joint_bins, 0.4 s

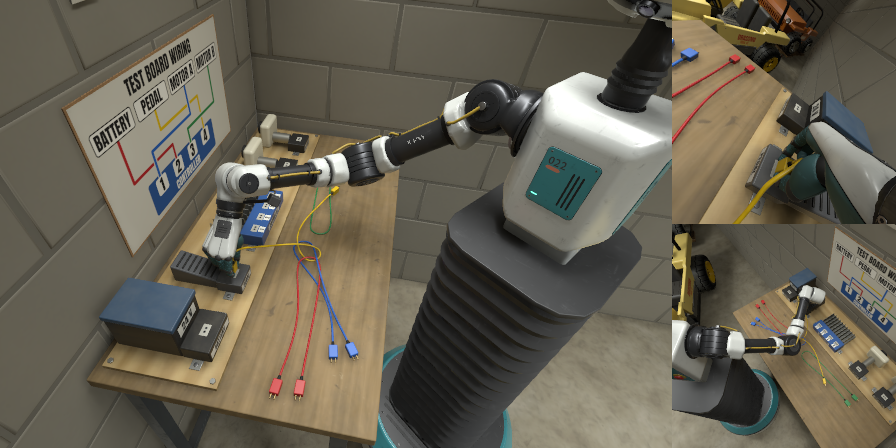R joints 20 44 77 68 -76 -48, 483 -463 65, -1 -1 -100, 78 62 -1, 5, tips 14 33 124, 16 60 125, 6 45 62, -10 43 56, -22 42 51. Torso joints 427. Base. Camera 700 128 782, -50 -54 -68, -77 64 6

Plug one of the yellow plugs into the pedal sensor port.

125 127 129 125 134 133 0 128 128 128 128 128 128 128 128 128 128 128 128 128 128 128 128 128 128 128
